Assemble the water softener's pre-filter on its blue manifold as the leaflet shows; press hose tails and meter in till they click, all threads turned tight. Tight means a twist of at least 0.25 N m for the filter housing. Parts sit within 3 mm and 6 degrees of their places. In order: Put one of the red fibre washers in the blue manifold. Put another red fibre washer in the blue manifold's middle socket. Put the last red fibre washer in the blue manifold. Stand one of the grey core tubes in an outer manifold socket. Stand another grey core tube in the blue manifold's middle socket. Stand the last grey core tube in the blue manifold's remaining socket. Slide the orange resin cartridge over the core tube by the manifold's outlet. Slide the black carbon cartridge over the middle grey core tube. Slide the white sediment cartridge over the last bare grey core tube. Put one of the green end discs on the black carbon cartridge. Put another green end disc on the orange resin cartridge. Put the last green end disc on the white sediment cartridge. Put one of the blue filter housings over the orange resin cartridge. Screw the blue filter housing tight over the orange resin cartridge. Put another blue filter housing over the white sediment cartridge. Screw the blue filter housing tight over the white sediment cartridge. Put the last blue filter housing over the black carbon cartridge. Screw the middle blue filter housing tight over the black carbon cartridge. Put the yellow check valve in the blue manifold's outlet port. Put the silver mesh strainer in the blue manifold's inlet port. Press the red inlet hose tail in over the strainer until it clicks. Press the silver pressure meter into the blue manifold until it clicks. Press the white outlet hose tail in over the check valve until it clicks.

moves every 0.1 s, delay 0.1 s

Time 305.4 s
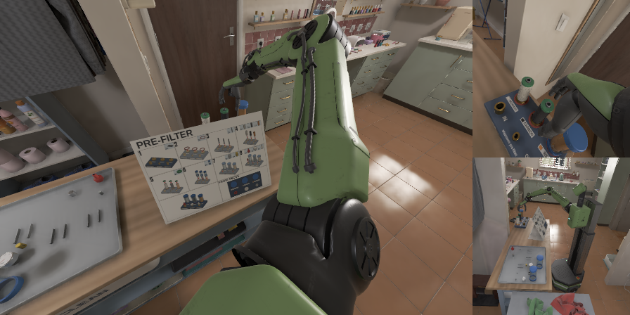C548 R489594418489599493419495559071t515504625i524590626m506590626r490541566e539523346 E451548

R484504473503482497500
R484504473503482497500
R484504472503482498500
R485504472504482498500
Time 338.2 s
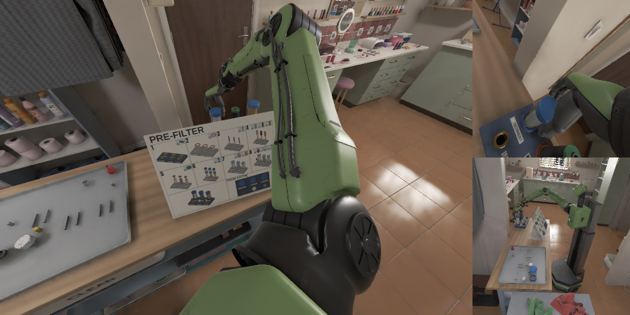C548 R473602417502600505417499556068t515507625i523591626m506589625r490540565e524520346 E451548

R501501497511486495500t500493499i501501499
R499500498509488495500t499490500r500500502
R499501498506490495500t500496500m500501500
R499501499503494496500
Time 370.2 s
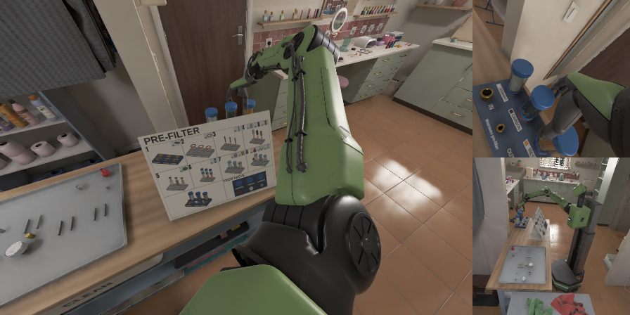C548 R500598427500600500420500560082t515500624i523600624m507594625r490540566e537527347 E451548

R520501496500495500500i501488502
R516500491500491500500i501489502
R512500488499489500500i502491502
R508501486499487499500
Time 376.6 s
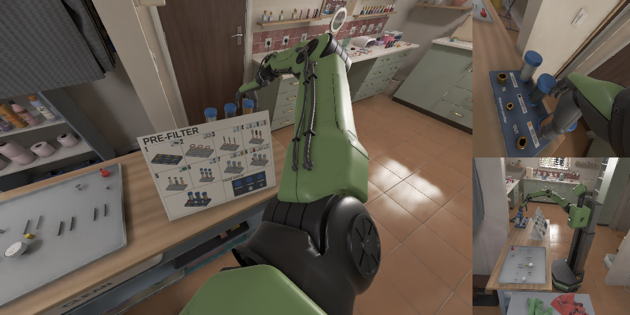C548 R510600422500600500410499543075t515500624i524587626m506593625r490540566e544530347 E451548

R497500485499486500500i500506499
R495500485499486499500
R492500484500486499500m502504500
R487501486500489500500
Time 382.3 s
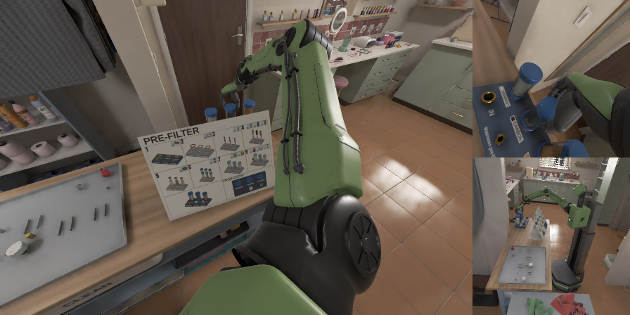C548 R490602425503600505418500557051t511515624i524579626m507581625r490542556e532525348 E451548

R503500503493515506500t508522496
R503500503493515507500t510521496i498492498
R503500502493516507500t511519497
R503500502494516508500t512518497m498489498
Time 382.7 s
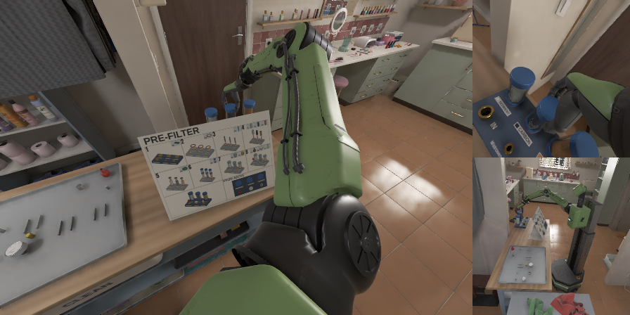C548 R491602425494600494431500572050t510515624i526579626m507581625r489543556e533526348 E451548

R502500502495515508500t513517498
R502500502495513507500t514518497i497489499
R501500501496510505500
R499500500497509505500t515519497i497488499
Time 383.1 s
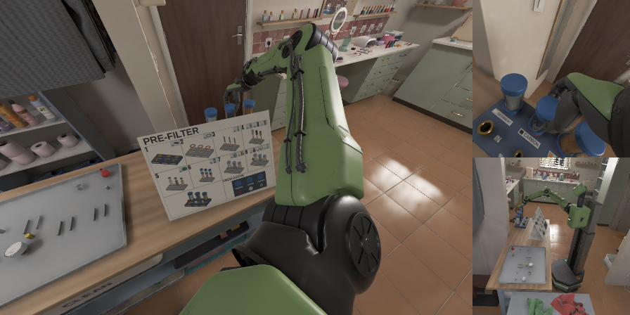C548 R491602425481597488447500585050t510516624i525581625m506581625r489543556e536527347 E451548

R499500500497509505500
R499501500498507504500t516520497i496487499m500489498
hold
hold
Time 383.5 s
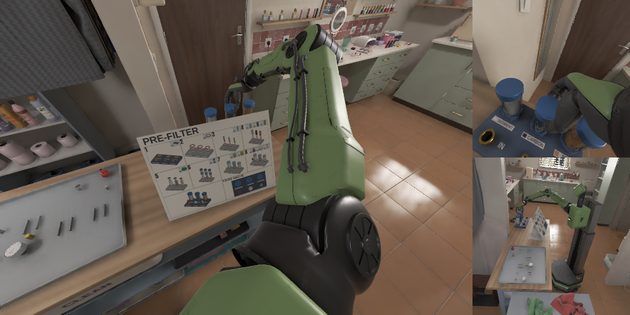C548 R491602425474596487455500589049t509517624i525581626m506580625r489543556e538527347 E451548

Rt513514498i497490498m500492498
Rt504505500i499497500m500497500
Rt500499500i500501500m500501500
Rt500498500i500502500m500502500
Rt501497500i500503500m500503500
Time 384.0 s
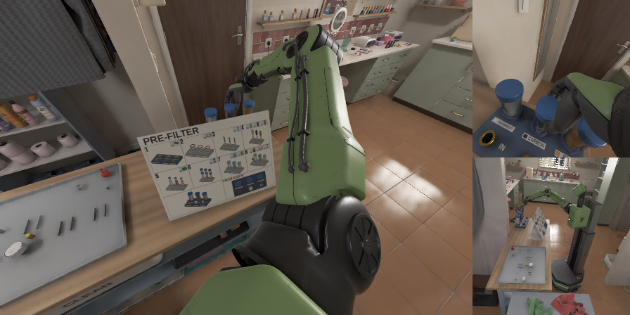C548 R491602425473596487456500590053t508515624i526583626m506582625r489543556e537527347 E451548

Rt502496500i500504500m500504500
R499500500t505490501i499506500m500508500r500498504
Rt506490501i499504500m500505500r501497506
Rt504494501m501502500r501497507
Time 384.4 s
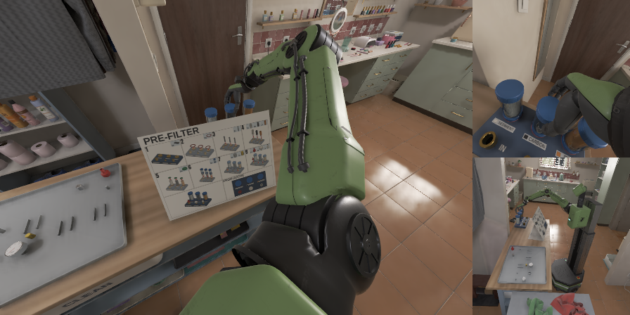C548 R491602425473596487456500590066t511507624i525588626m506588625r489542558e537527347 E451548

R501500500t502499500i499500500r500499506
Rt501501500r500500504
hold
Rr500500501
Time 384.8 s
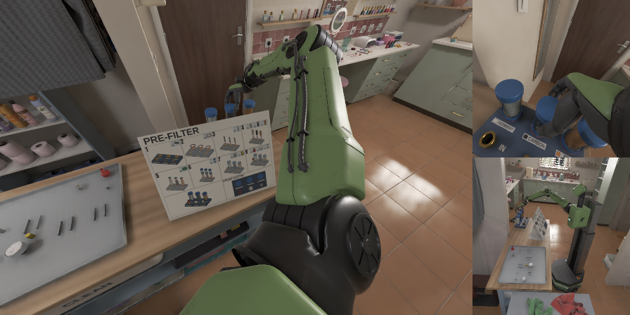C548 R491602425473596487456500590070t514504625i524589626m507589625r490540565e537527347 E451548

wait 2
R499500500
R499498500
R499491500500498500500
R499484500500495500500
R500482499500495500500
R500484500500496500500
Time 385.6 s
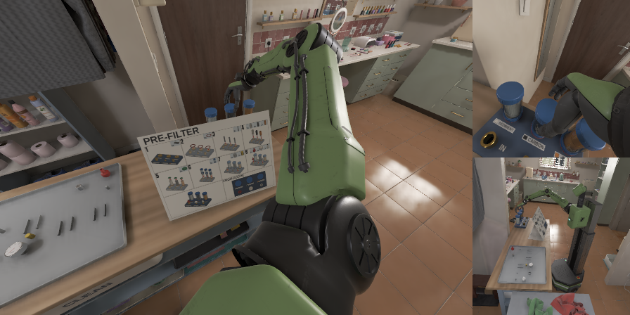C548 R491598425474596486452500588070t514504625i524589626m507589625r490540566e537526347 E451548

R500490500500497500500
hold
hold
hold
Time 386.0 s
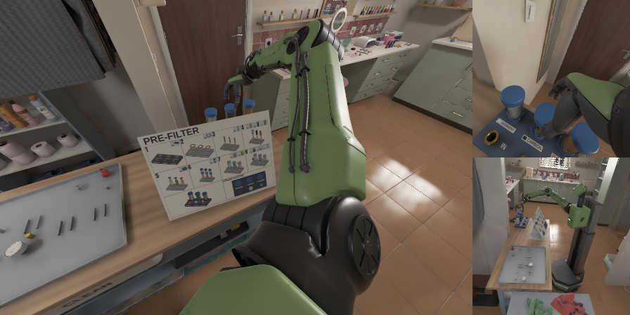C548 R491594425474596485449500586070t514504625i524589626m507589625r490540566e537525347 E451548

hold
hold
R500501499
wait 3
Ri500501500m500499500
Rt501496500i498505500m499487496
Rt501490500i495511500m498465480
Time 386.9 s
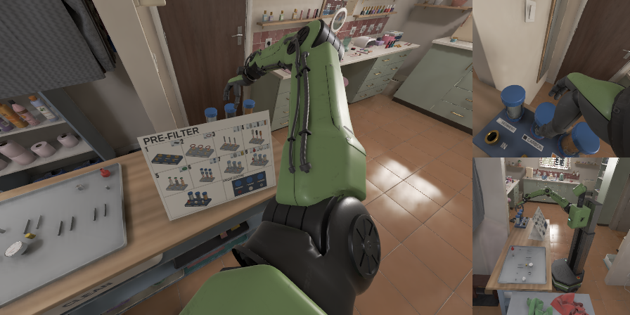C548 R491595425474596485449500586070t514504625i524589626m507589625r490540566e537525347 E451548

Rt500486499i493514498m499460462
Rt500488498i493510497m501472459
Ri496505498m501489474
hold
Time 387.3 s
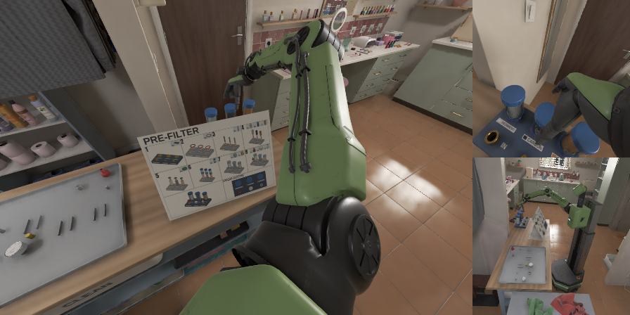C548 R491595425474596485449500586069t515491624i517603624m505546588r490540566e537525347 E451548

Rm500499494
hold
hold
hold
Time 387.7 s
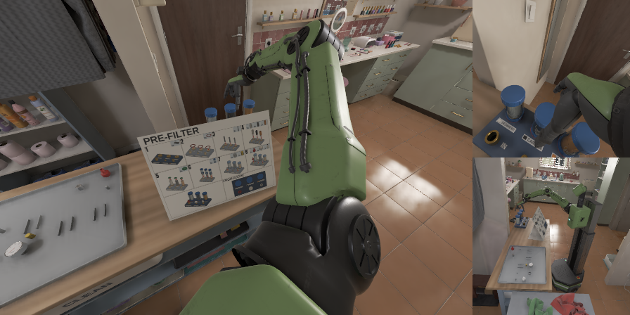C548 R491595425474596485449500586071t515488623i515605624m506543575r490540566e537525347 E451548

hold
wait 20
R486499495502495497500t500513502i500486502
R471498489505490495500t500517502i500482502
R461497483507486494500t500515501i500485501
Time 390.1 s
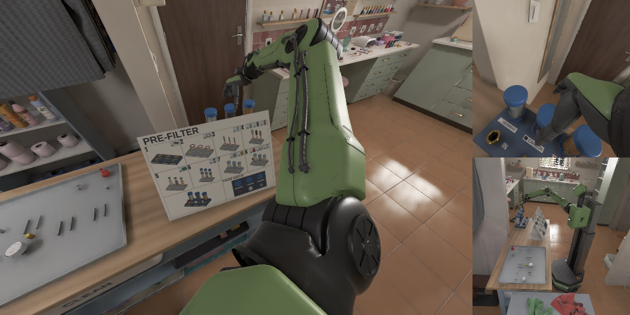C548 R487594424477596486445499584060t515495624i515597625m506543575r490540566e536524347 E451548

R460497480508485494500t500510500i500489500
R461498477508485494500t500511500i500489500
R464500474507485494500t500513500i500489500
R468505471506485494500t500511500i500488500
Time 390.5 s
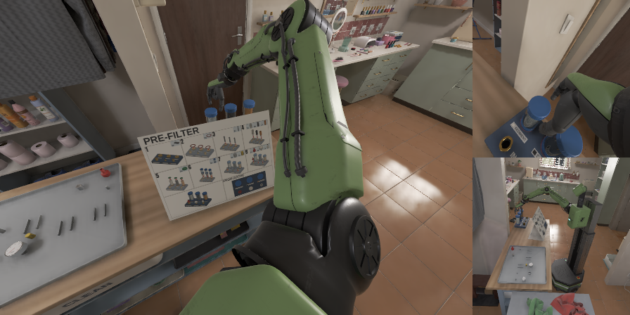C548 R470594414490599494426497568033t515513625i515578626m506543575r490540566e526517345 E451548

R472510468505485494500t500509500i500489500
R478512469504487494500t500509500i500494500
R484510474503489495500t500499500
R492506485t501510498i501487497m500501498r500500499
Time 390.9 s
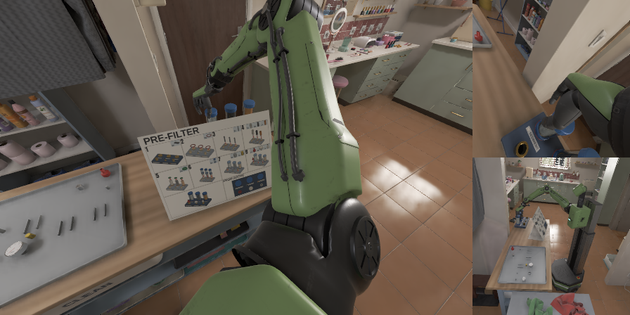C548 R460599402500600500415500552018t515523625i515570626m506543574r490540566e520512343 E451548

Rt500503500i500498500m500501500r500500501
Rt501510498i501492498m500500499r500500499
R501499499t499499500i499505501m500500501r500500501
hold
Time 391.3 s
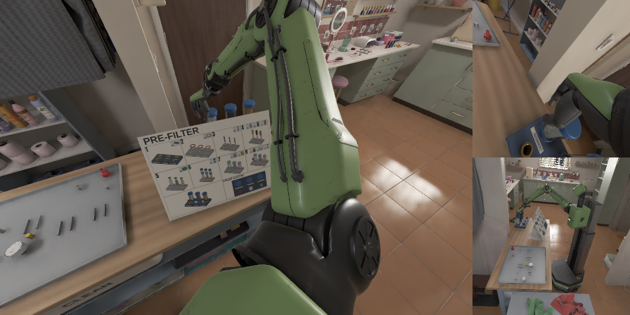C548 R459599401500600500414500551008t516530624i516562624m506543573r490540565e519512343 E451548

hold
B500500504
B500500512
B500500523
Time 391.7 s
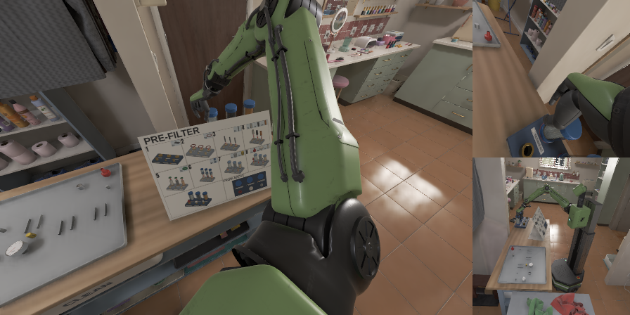C548 R460599401500600500414500551014t515526624i515567625m506544574r490540566e520512343 E451548

R498500500 B500500533
R498500499 B500500542
B500500550
B500500557
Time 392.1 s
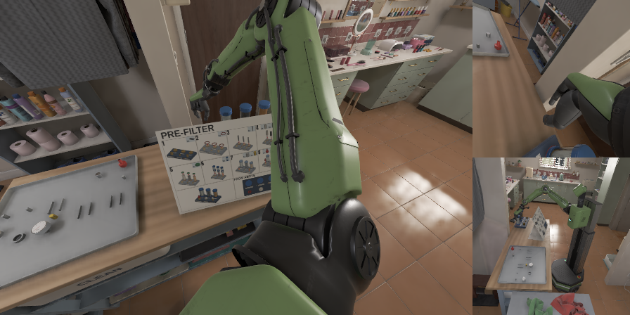C548 R459599401500600499414500551014t515526624i515567625m506544574r490540566e522512342 E451548

R499499500 B500500563
B500500569
R499500499 B500500574
R499500499 B500500578
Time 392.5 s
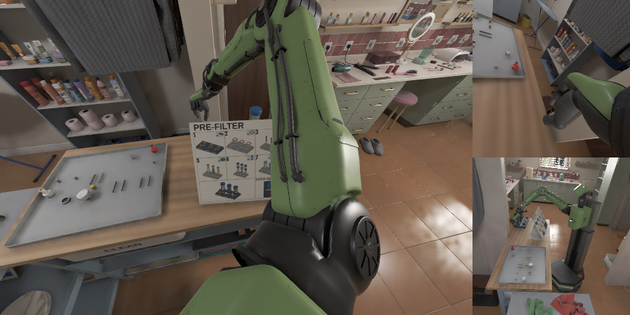C548 R459599401500600500414500551014t515526624i515567625m506544574r490540566e522512342 E451548

B500500581
B500500583
R499500499500499500500 B500500584
B500500584
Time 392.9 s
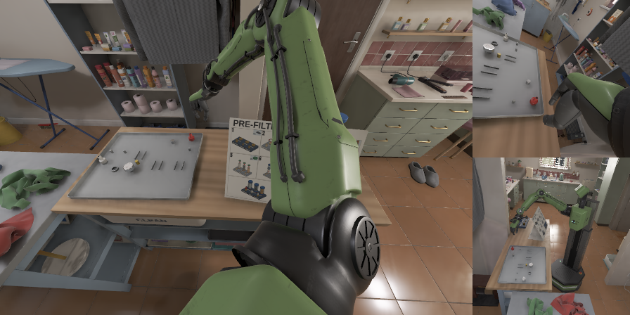C548 R459599401500600500414500551014t515526624i515567625m506544574r490540566e523512342 E451548

B500500582
R500499500500500500500 B500500579
R501499500 B500500575
B500500571
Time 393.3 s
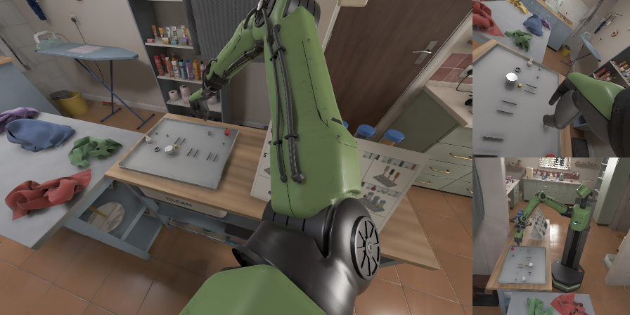C548 R459599401501600500414501550014t515526624i515567625m506544574r490540566e519512342 E451548

B500500565
B500500559
R501500500 B500500551
B500500543
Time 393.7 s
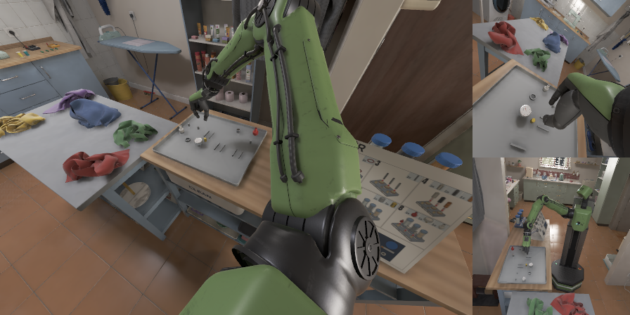C548 R459599401500600500414501550014t515526624i515567625m506544574r490540566e521512342 E451548

B500500534
B500500525
R501500500 B500500515
R502500500 B500500506
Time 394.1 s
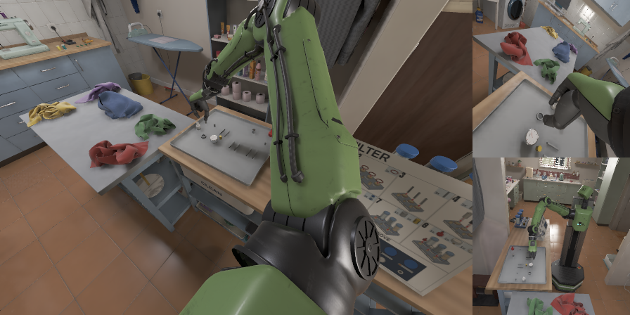C548 R459599401501600500414501550014t515526624i515567625m506544574r490540566e520512343 E451548

hold
hold
hold
hold
R508510503503498499500
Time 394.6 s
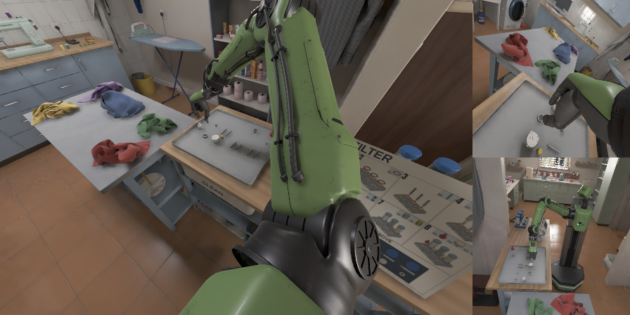C548 R460599401500600500413500550014t515526624i515567625m506544574r490540566e519512343 E451548

R518521507506497498500
R527531511508496497500
R532534512509495496500
R531532510510495495500
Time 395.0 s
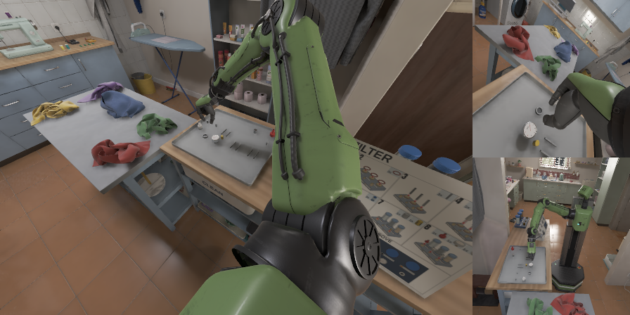C548 R468609404503600508411499546014t515526624i515567625m506544574r490540566e526518346 E451548

R527528508510496495500
R518524506509499495500
R509520503506502496500
R503513501503502497500
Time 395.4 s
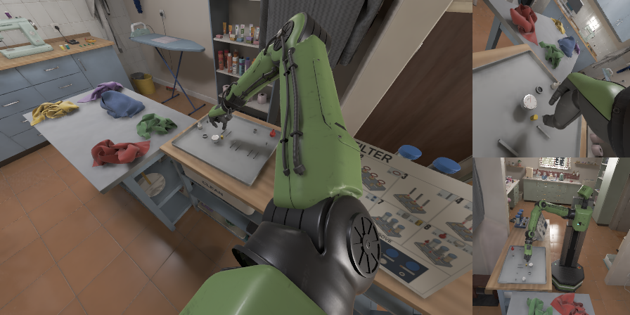C548 R478619408509597521409499542014t515526624i515567625m506544574r490540566e530523347 E451548

hold
hold
hold
hold
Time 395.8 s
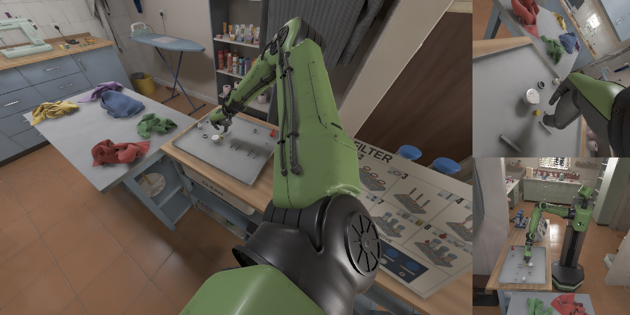C548 R479622408511597523410500544014t515526624i515567625m506544574r490540566e529524348 E451548

R499500500
R498500500
hold
R499499500
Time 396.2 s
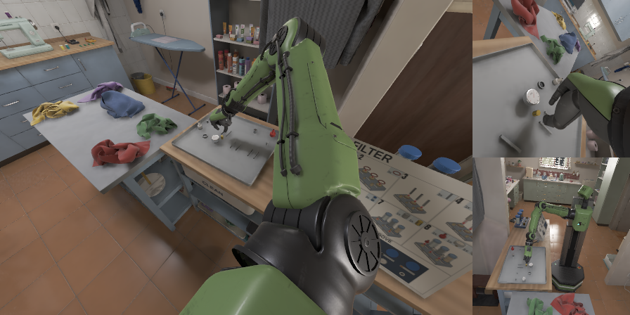C548 R479622408512597523410500544014t515526624i515567625m506544574r490540566e528524348 E451548

hold
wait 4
R500508500500505500500
R501516501501510500500
R500519500501510500500
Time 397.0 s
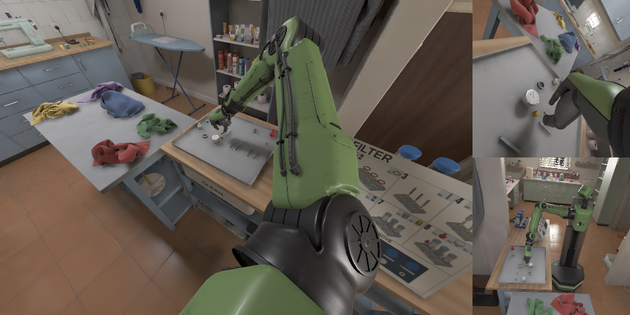C548 R478623409512597523411500546014t515526624i515567625m506544574r490540566e527525348 E451548

R500518500500509500500
R500516500500508500500
R500514500500507500500
R499509500
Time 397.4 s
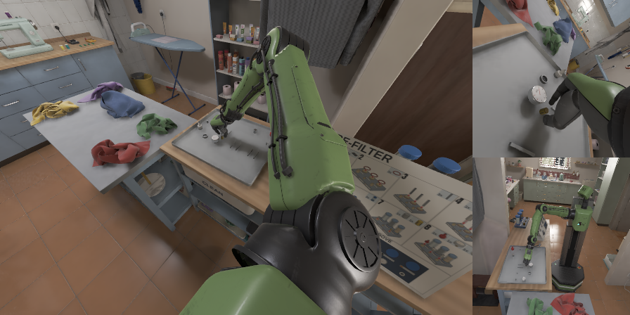C548 R479631409515597521418500558014t515526624i515567625m506544574r490540566e521528349 E451548

hold
hold
hold
hold
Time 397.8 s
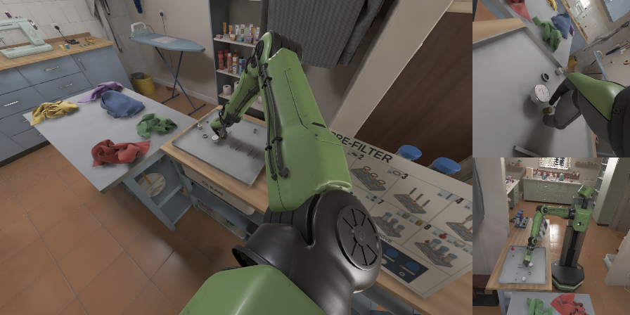C548 R478633409516597521420500560014t515526624i515567625m506544574r490540566e519529350 E451548

Rt500503500i500496500
Rt500504500i500495500
Rt500504500i500495500
Rt500504500i500495500
Ri500495500
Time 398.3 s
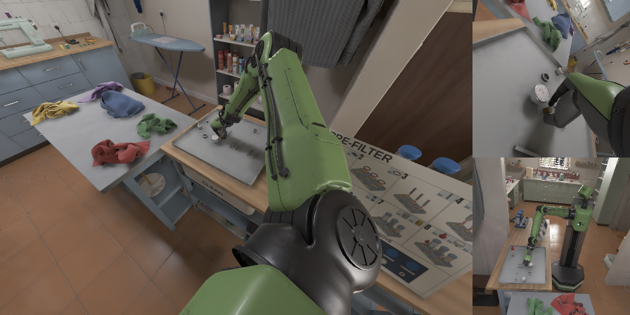C548 R479633409516597521420500560008t515530624i515563625m506544574r490540566e519529350 E451548

Rt500503500i500495500
Rt500503500i501494500
Rt500501500i500497499
Rt501505499i501494498m500500499r500500498
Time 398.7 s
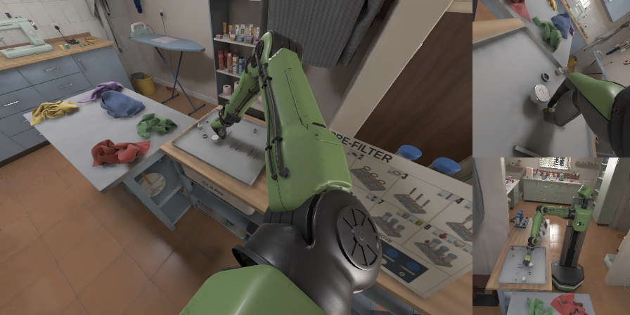C548 R479633409516597521420500560004t515532624i516558626m506544574r490540566e519529349 E451548

Rt501508497i501492496m500500497r500500497
Rt501509497i501493497
Rt501510497i501492497m500500497r500500497
Rt501509498m500500497r500500497
